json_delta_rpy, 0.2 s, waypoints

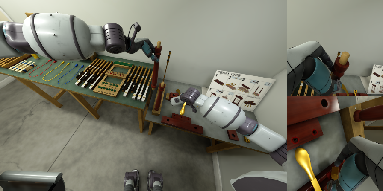R 624 -293 83, 54 -49 -69, 7 84 -54, 28, tips 21 25 153, 22 91 154, 9 54 93. L 657 -52 477, -6 -73 -68, -100 7 1, 10, tips 22 -38 153, 23 -80 154, 9 -56 79. Base. Camera 156 3 788, 59 2 -81, 3 -100 0

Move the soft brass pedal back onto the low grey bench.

{"right": {"position": {"x": -0.1, "y": -0.1, "z": 0.2}, "grip": 0.19, "thumb": {"thumb_x": 0.0, "thumb_y": 5.0, "thumb_z": 0.0}, "index": {"index_x": 0.0, "index_y": -4.0, "index_z": 0.0}, "middle": {"middle_x": 0.0, "middle_y": 0.0, "middle_z": 0.2}}, "left": {"position": {"x": -0.1, "y": 0.1, "z": 0.6}, "grip": 0.00, "thumb": {"thumb_x": 3.5, "thumb_y": -23.9, "thumb_z": -7.9}, "index": {"index_x": 4.0, "index_y": 24.3, "index_z": -8.2}, "middle": {"middle_x": 0.0, "middle_y": -0.1, "middle_z": 0.1}}, "base": {"forward": 0.0, "left": -0.1, "turn_left": 0.0}}
